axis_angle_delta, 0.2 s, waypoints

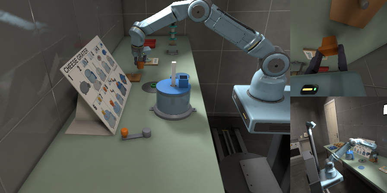R 713 -196 65, 13 -22 -97, 87 49 0, 41. Base. Camera 530 1034 536, 10 -87 -49, -99 -9 -4

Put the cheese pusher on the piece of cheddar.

position: -3.6 4.1 2.3; rotation: -0.04 0.03 1.00 6.5; gripper: 3.4
base: 0.0 0.0 0.0
